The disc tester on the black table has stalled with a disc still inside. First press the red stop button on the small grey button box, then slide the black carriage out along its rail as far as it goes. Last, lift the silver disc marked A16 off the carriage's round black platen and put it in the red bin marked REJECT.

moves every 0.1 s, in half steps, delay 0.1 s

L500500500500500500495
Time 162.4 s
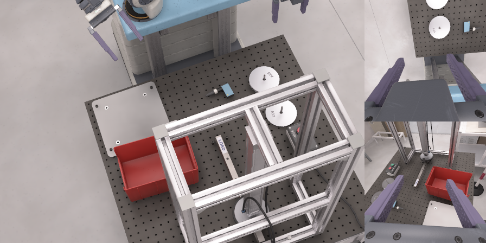C564 R438865478559550436420522443080e453795553 L554886518500600500406500466080e525794579

R507506495502496500500 L502508492498498502500
R517518487506490499496 L503518476497494504490
R534534474513480498500 L507538453493486507500
R549548461519472498497 L511558427490478510489
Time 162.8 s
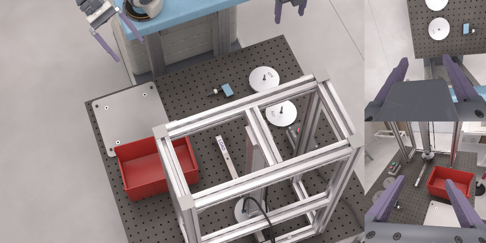C564 R440867477562551440423523440076e450795552 L554888515498600499407498463065e527794576

R561560451523466498500 L515574407487470512500
R566568444524464501497 L515584393485466513489
R571574441524466505500 L516588387483466515500
R574580435523468509497 L517590385483464515489
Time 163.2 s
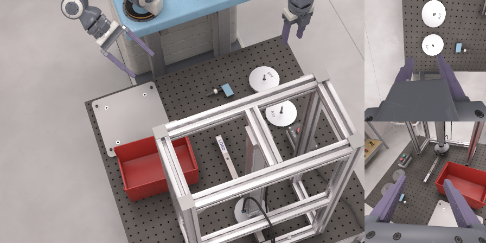C564 R450877468571558460436532430071e437794541 L556901499492599491415488449043e535796559

R577582432518470512500 L519590385483464515500
R578586428515472515497 L519590384483464515488
R576586425513476519500 L519590384481464515500
R576586425508480520497 L519590384481464515490
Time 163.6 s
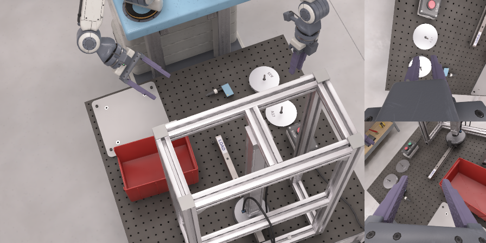C564 R462890457572566478445535424065e432797522 L559915481487597480428477435020e544803542

R575586423506484522500 L519590384481464515500
R575586421502486521497 L519588384481464515490
R575586419500490520500 L520588388483466515500
R576586417496492522497 L519588396483468513500
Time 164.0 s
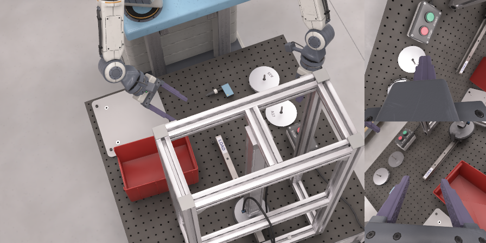C564 R474904445565575487448531420059e437804505 L562929463484593468444465425000e551815527

R576584417494494521500 L514584419488476510500
R576584417490496520497 L508574451
R574584415488498518500 L503552476
R574584415486500518497 L502530492
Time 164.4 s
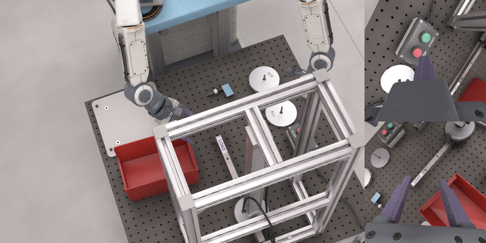C564 R486918432557581486448522417053e445813492 L564942453483591462454459421000e555826517

R575584413487502516500 L500512498498498500500
R575582413485504515497
R572580414483506515500 L500500500
R570576416481508513500
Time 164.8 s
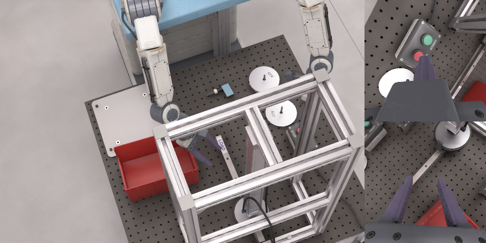C564 R498931419549585479446511417047e455825482 L564943452484591461454458421000e555827517

R562566427482506511500
R549552440484506507500
R533534460
hold
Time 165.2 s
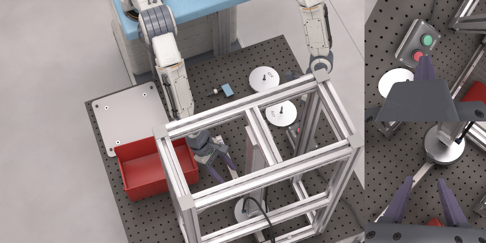C564 R507941409544585471443501418047e462835477 L564943452484591461454458421000e555827516

R506506489
hold
hold
hold
L500512500
